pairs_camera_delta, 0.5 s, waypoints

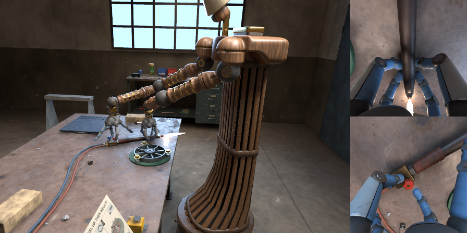R -474 162 1895, -3 95 30, 56 27 -78, 39, tips 0 -29 179, 146 0 158, 0 29 178, -143 0 160. L -214 178 2029, 0 95 32, -91 -13 39, 35, tips 0 30 177, 24 -6 176, 5 -25 176, -27 5 175. Base. Camera 1571, 3 -95 -31

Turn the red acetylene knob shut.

R: position x=-1 y=+4 z=+1 rotation rx=+0.0 ry=+0.8 rz=+0.5 grip=-4 thumb thumb_x=+0 thumb_y=+4 thumb_z=+0 index index_x=+0 index_y=+0 index_z=+1 middle middle_x=+0 middle_y=-3 middle_z=+1 ring ring_x=-2 ring_y=+0 ring_z=-2 | L: position x=+0 y=-2 z=-1 rotation rx=-0.1 ry=-0.5 rz=+0.1 grip=-15 thumb thumb_x=+3 thumb_y=-24 thumb_z=-14 index index_x=-29 index_y=+24 index_z=-20 middle middle_x=-23 middle_y=+29 middle_z=-20 ring ring_x=+23 ring_y=-23 ring_z=-14 | base forward=+0 left=+0 turn_left=+0.0
